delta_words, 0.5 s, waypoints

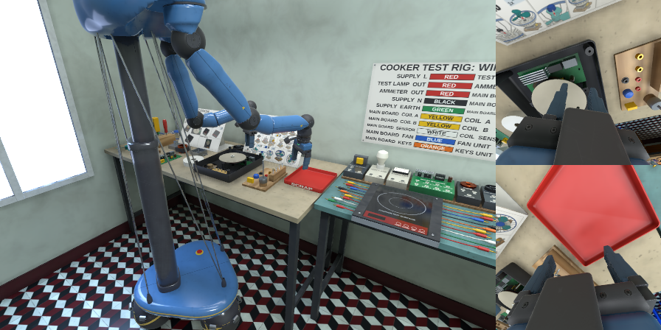R 260 503 1244, -6 99 15, 39 16 -91, 94. L 0 477 1470, -4 100 -7, 43 -5 -90, 41. Base. Camera 612, -1 38 92, 100 2 0

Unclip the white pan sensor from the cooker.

R away 1 L left 101 down 14 near 8 tipaway 4 ccw 8 tipright 2
